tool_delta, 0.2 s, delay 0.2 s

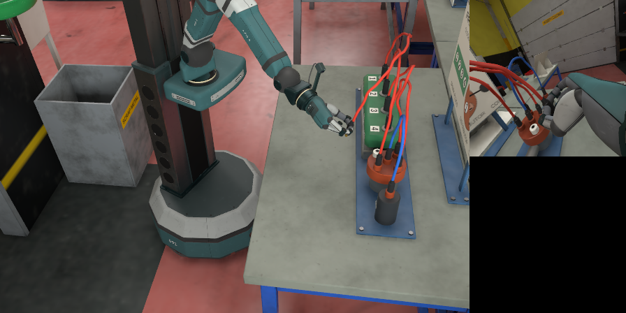R 253 842 1022, 87 44 -21, -19 -9 -98, 2, tips 17 35 105, 18 58 108, 6 45 63. Base. Camera 1029, -5 67 74, 100 8 0

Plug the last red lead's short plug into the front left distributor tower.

R503492572505517509498t503519490i505478484m500500500 B500500500
